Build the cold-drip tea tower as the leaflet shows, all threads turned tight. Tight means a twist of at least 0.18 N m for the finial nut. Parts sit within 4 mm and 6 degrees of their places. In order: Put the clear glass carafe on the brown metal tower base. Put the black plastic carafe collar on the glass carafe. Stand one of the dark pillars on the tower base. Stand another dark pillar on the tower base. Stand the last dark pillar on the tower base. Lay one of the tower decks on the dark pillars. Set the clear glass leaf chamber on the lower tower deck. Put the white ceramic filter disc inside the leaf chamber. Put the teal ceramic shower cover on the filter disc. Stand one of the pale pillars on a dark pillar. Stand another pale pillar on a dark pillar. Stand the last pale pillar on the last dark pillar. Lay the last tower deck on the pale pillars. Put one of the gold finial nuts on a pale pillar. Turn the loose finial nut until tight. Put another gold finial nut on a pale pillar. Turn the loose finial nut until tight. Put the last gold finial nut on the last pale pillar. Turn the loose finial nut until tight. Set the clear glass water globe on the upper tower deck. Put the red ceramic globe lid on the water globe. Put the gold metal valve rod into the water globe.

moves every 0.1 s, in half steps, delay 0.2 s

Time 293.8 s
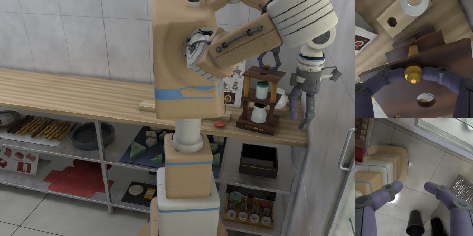C529 R575602434500600500510500401033t500475646i500524647e545524389 L606636617500600500560500420019t500518630i500482630e557545630

L496498499501514498500
L496498499501512498500
L496498499500512500500
L496498499500498500500
hold
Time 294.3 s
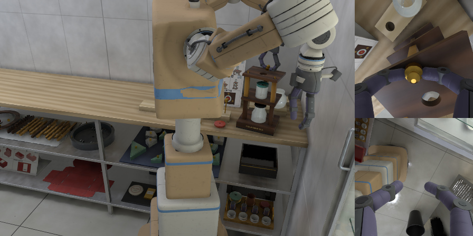C529 R575602434500600500510500401033t500475646i500524647e545524389 L606636617500600500550500414019t500518630i500482630e557544629

hold
hold
hold
hold
hold
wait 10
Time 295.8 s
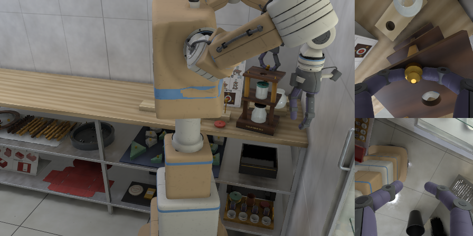C529 R575602434500600500510500401033t500475646i500524647e545524389 L606636617500600500553500415019t500518630i500482630e557544629

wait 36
Lt500485491i500523486
Lt500495498i500508497
Lt500501500i500499500
Lt500504500i500497500
Lt500506500i500495500
L498496499t500511500i500490500
hold
